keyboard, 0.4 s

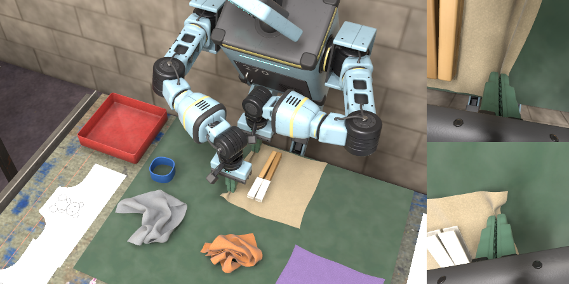R 12 1291 939, 1 100 0, -89 1 46, 2. L 93 1291 1094, 1 100 0, -90 0 44, 2. Base. Camera 2158, -3 75 66, 100 3 0

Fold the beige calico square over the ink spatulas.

R> d1 L> d1 s1
